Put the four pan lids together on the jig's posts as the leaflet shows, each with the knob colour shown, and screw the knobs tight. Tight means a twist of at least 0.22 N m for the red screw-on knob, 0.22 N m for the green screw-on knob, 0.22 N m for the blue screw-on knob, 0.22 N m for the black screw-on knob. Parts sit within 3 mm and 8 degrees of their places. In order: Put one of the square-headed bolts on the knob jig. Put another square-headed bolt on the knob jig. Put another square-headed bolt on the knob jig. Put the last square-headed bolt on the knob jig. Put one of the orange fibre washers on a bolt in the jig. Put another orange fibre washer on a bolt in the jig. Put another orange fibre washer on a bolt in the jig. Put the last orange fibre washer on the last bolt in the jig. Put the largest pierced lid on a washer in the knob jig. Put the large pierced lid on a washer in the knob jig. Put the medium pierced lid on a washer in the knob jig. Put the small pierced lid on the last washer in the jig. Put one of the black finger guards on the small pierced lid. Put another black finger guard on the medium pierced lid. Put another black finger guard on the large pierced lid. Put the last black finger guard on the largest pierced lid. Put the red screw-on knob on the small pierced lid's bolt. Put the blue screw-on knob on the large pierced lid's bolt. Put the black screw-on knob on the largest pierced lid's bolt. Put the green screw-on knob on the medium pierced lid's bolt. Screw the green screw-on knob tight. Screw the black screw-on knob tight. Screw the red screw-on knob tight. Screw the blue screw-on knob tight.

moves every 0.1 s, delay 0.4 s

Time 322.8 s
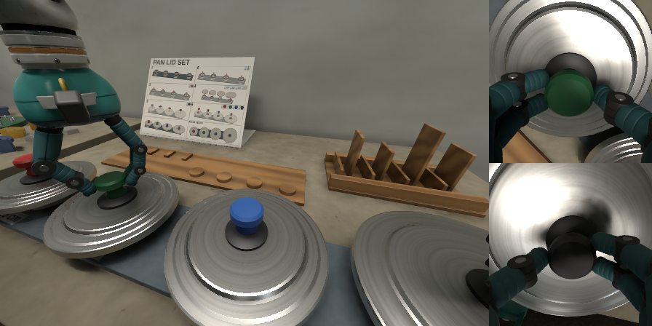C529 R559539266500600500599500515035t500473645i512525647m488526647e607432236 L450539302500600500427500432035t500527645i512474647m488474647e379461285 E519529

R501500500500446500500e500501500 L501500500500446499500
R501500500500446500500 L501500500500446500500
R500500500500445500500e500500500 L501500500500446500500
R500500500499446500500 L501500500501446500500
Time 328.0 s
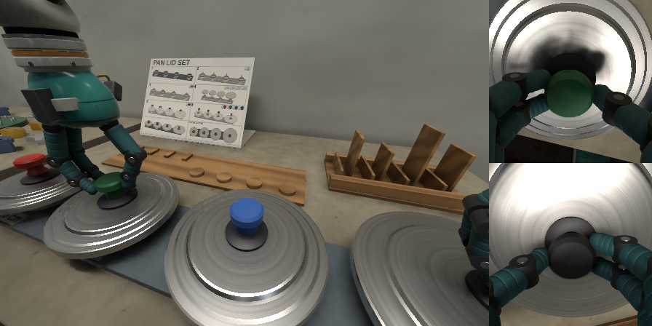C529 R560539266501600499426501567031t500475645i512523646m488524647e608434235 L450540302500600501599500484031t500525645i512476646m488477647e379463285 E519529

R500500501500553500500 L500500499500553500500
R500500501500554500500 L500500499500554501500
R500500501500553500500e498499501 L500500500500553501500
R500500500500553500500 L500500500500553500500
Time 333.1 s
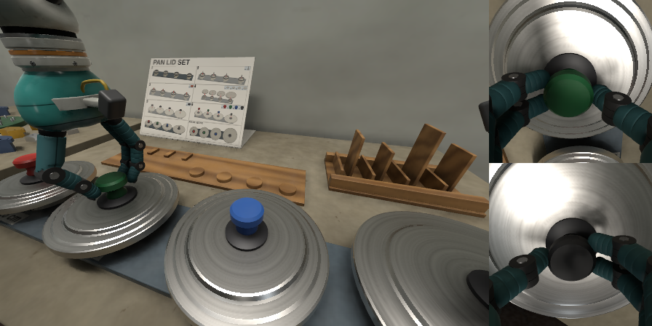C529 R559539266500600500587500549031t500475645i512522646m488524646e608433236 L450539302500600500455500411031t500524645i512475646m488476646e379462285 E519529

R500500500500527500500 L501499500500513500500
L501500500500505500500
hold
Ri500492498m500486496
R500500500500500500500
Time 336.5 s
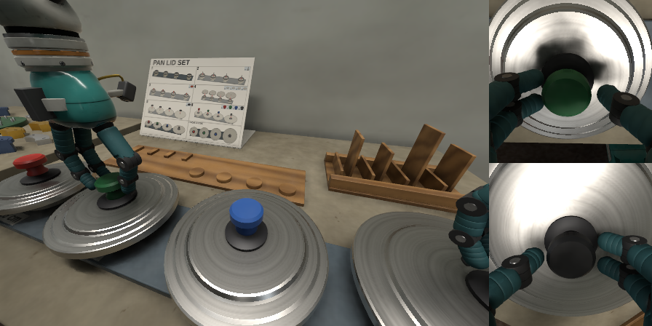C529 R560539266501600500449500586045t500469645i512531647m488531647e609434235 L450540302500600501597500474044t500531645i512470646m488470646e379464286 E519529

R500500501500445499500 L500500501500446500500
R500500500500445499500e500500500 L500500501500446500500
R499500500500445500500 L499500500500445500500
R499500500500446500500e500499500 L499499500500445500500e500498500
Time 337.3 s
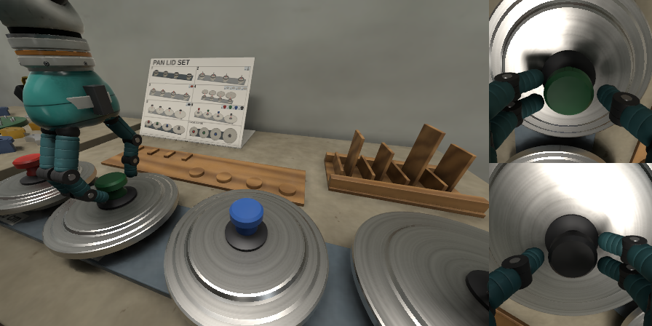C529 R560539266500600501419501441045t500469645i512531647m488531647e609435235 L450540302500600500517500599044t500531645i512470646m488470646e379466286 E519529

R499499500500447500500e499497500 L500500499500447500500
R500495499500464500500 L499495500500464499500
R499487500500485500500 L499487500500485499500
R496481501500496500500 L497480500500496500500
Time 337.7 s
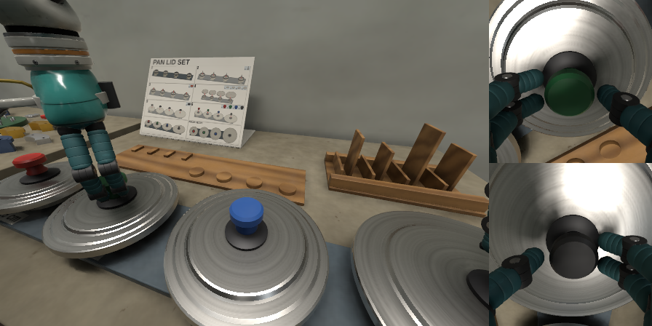C529 R560539266500600500488500401045t500469645i512531647m488531647e610435235 L450539303500600501439499579044t500531645i512470646m488470646e379465285 E519529

R491478502500497500500 L494477502500497500500
R479484506500494500500 L485483505500492500500
R465494511500490500500e476495526 L476493507499487500500
R455499514500487500500e467498535 L470499510499484500500
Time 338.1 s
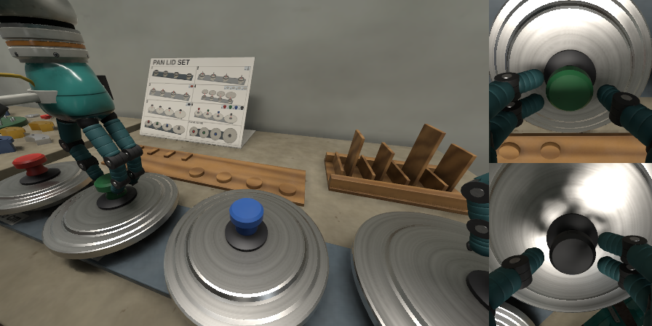C529 R559536266499600500540500409045t500469645i512531647m488531647e609433233 L450537302500600500407500537044t500531645i512470646m488470646e378464284 E519529

R450499515500485500500e462500536 L468500511500482500500
R449500515500484500500e460503534 L467500510500481500500
R450500515500485501500e460505530 L467499510500481500500
R450500515500485501500e459508527 L467500511501482500500
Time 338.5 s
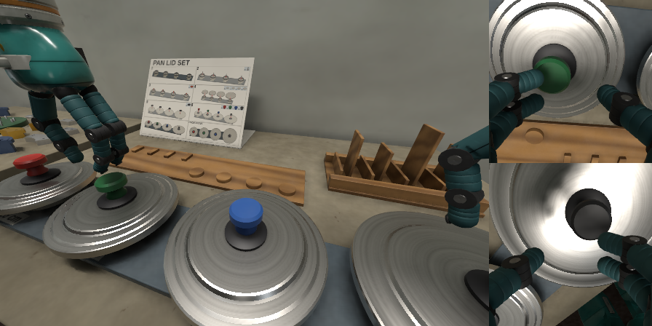C529 R550530269499600500549501413045t500469645i512531647m488531647e604430238 L443530304500600500403500525044t500531645i512470646m488470646e374458279 E519529

R449500516500484501500e460509524 L467501510500482500500
R450500516500485501500e460511521 L467499511500481500500
R454502514500486500500e463513518 L467500510500482500500
R465502510500489500500e471510512 L468500510500482500500
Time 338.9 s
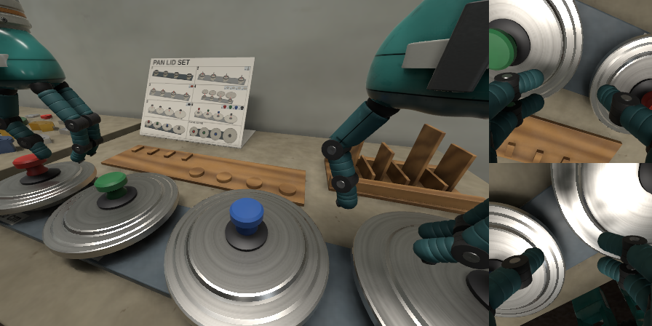C529 R529530276500600500568500426045t500469645i512531647m488531647e586430253 L429530309500600500400500497044t500531645i512470646m488470646e370450269 E519529

R478502506500493501500e482506506 L470500509500483500500
R490502504 L477502506500487500500
R497501501 L485503504501492500500
L493502503501496500500
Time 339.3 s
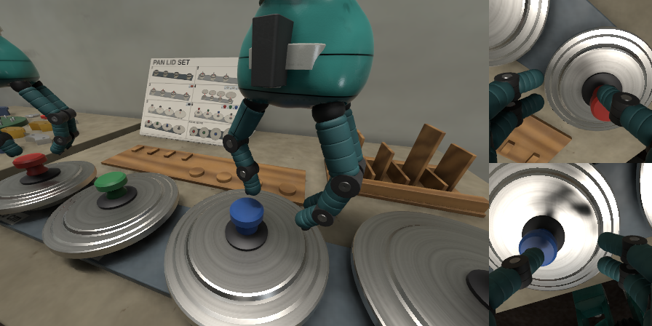C529 R507530284500600500583500444045t500469645i512531647m488531647e569435263 L415530314500600499405500469044t500531645i512470646m488470646e368444262 E519529

R500500500
hold
hold
R501501502 L500501500
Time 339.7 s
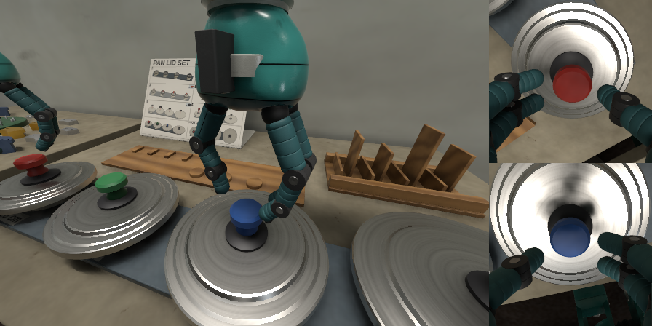C529 R501531286499600499586500449045t500469645i512531647m488531647e564438265 L405531317501600500413500451044t500531645i512470646m488470646e367442259 E519529

R501502503 L500503500
R501509503 L499509501
R501515502 L499515501
R500516501 L500516500
R500512501 L500512500
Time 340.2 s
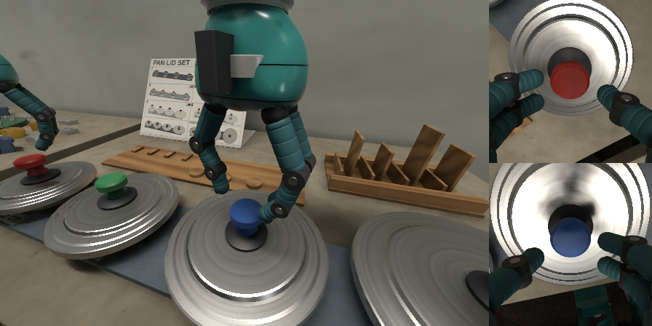C529 R501531286499600500586500449045t500469645i512531647m488531647e564438265 L404531317500600500413500450044t500531645i512470646m488470646e367442259 E519529

R500506500 L500506500
hold
hold
hold
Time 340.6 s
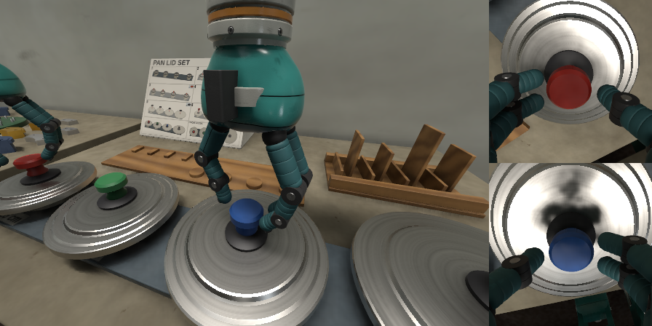C529 R502536287499600499586500449045t500469645i512531647m488531647e563442266 L404537318500600500413500450044t500531645i512470646m488470646e367444261 E519529

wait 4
Rt500505500i500495500m500495500 L500500501500501500500t500495500i500505500m500508500
R500500501500502500500 L500501501500502500500m500510500
R500500501500504500500t500505500i500495500m500495500 L500500500500503500500t500495500m500505500
R500500500500505500500t500505500i500495500m500495500 L499500500500504500500t500495500i500505500m500505500
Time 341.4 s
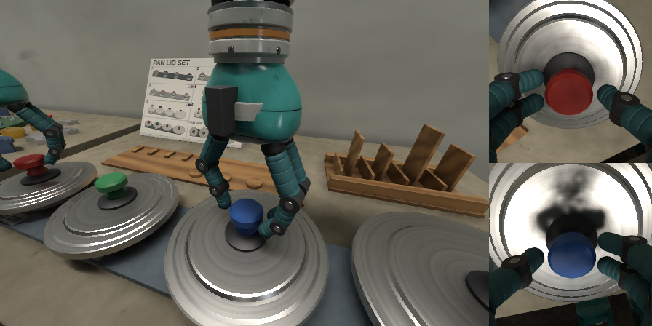C529 R502538287499600500586500449045t500469645i512531647m488531647e563443267 L404538318500600500413500450044t500531645i512470646m488470646e367445262 E519529

R500500500500507500500t500505500i500495500m500498500 L499500500500507500500t500501500i500505500m500499500
R500500500500513500500t500501500i500499500e496495499 L500500500500513501500t500501500i500501500
R500500500500528499500t500506498i500496499m500494498 L500500500500529501500t500494498i500503499m500505499
R500501500499544499500t500512496i500492497m500490497e492491499 L500500500500544500500t500487497i500507498m500509498
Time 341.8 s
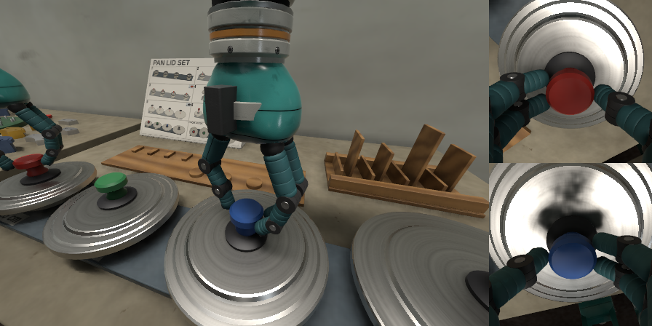C529 R502538287499600500584500446036t500473646i512526647m488527647e563443266 L404538318500600500412500453035t500527646i512474646m488476647e367445262 E519529

R500501500499551500500t500516494i500489496m500487496 L500501500500550500500
R500500500500552499500e492489497 L500500500500552501500t500489497i500508498m500509498
R500500500500552499500t500515495i500489497m500487497e489487496 L500500500500552501500t500489496i500509497m500510497
R500500500499552499500 L500500501500552500500t500488496i500510497m500511497
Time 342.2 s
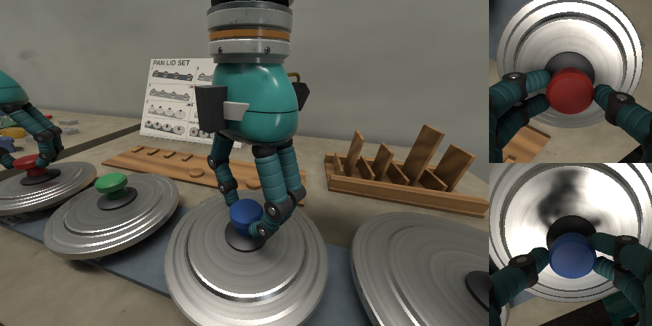C529 R502538287500600500562500422033t500475646i512524647m488526647e562441266 L403538318500600500401500485034t500527645i512476647m488476647e367445262 E519529

R500500500499553500500e489489497 L500500500500552500500
R500500500500552500500 L500500500500552501500t500487496
R500500499499552499500e486486495 L501500500500552501500m500511497
R500500500499553499500 L501500500500553500500i500510497m500512497
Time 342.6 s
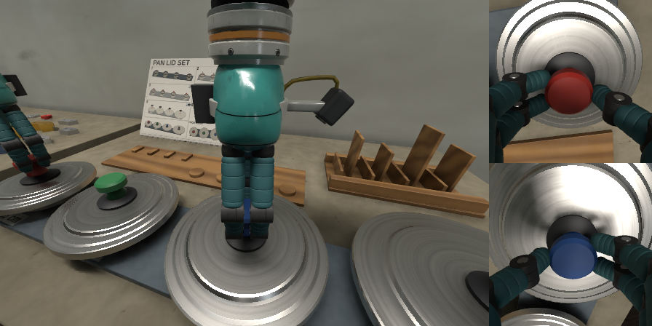C529 R502538287500600500488500401031t500476645i512524646m488525647e558436265 L404538318500600500419500559032t500525645i512476646m488476647e367445262 E519529

R500501500499552499500e484487494 L500500500500552500500
R500501499500553500500 L500500500500552501500t500486496i500511497
R500501499500553500500e483488493 L500500500500552501500m500512496
R499501500499552499500 L500500500500553500500
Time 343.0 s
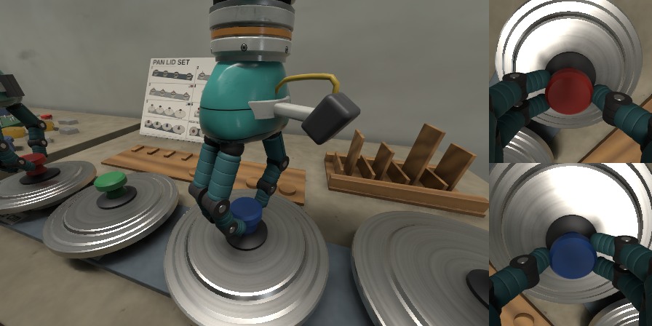C529 R502538287500600499421499439031t500476645i512524646m488525647e553430263 L404538318500600500485500599032t500525645i512476646m488476647e367445262 E519529

R499501500499552499500e490496497 L500500500500552500500t500485495m500513496
R499501500499553500500e496499499 L500500500500552500500
R500501500499552500500e497499499 L500500500500552500500
R500501500500552499500e500500500 L500500500500552501500
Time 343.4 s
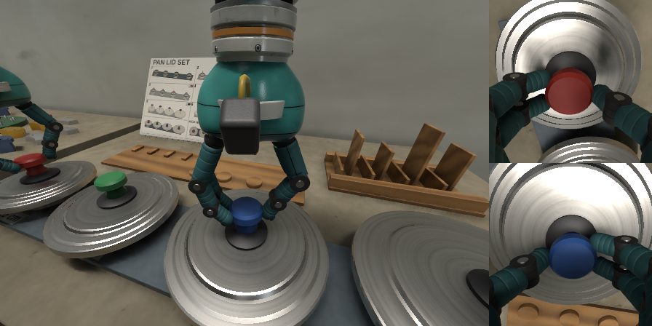C529 R502538287499600499401499514031t500476645i512524646m488525647e545424261 L404538318501600500560500580032t500525645i512476646m488476647e367445262 E519529

R499501500500552499500e503501501 L500500499500552501500
R499501500499553500500e503501501 L500500499500553500500
R500501500499552500500e497499499 L500500500500552500500
R500501500500553499500e498499499 L500500500500552500500
